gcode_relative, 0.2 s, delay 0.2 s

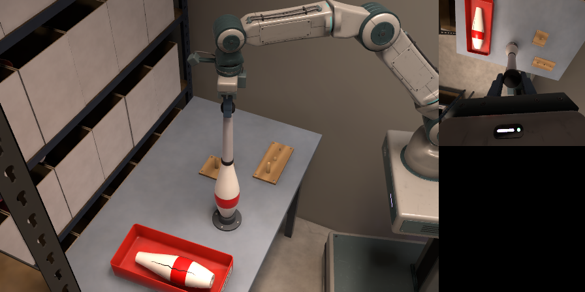R 656 105 499, 0 0 -100, 7 -100 0, 38. Base. Camera 531 1065 1325, 11 -70 -71, -99 -15 -1

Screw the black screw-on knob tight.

G91 G1 X-0.4 Y0.5 Z-0.3 A-0.1 B0.2 C-23.1 S27.5
